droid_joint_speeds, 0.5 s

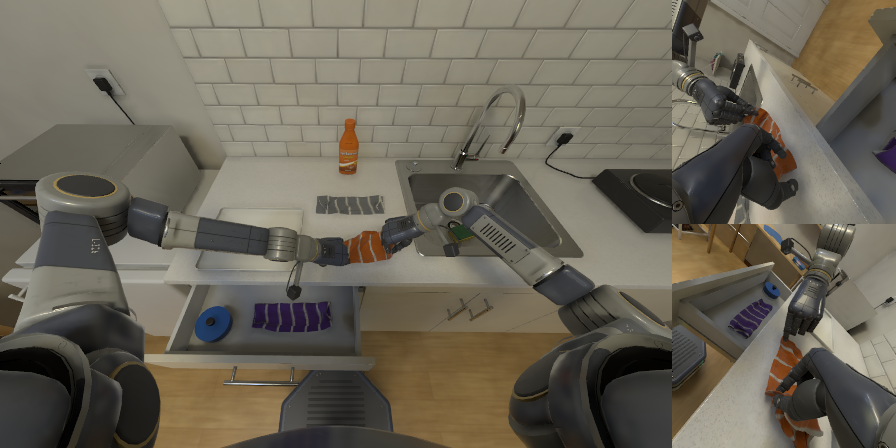R joints 57 61 -88 87 93 -70 -68, 465 -165 963, 8 0 -100, 1 100 0, 0, tips 15 38 125, 16 52 126, 6 45 63, -10 43 56, -22 42 51. L joints 30 85 -124 101 44 -18 5, 444 5 935, 40 0 -92, 1 100 0, 19, tips 15 -25 124, 15 -75 125, 6 -44 74, -10 -41 66, -21 -39 60. Torso joints 684. Base. Head 0 52. Camera 110 0 1539, 62 0 -78, 0 -100 0

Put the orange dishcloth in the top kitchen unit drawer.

[0.00, 0.00, 0.00, 0.00, 0.00, 0.00, 0.00, 1.00, 0.000, 0.000, 0.000, 0.000, 0.000, 0.000, 0.000, 0.000, 0.000, 0.000, 0.000, 0.000, 0.000, 0.000, 0.000, -0.65, 0.73, -0.72, -0.24, -0.03, 0.87, 1.16, 0.79, 0.000, 0.000, 0.000, 0.000, 0.010, 0.001, 0.000, 0.000, 0.000, 0.000, 0.000, 0.000, 0.000, 0.000, 0.000, 0.001, 0.000, 0.000, 0.000, 0.00, 0.00]
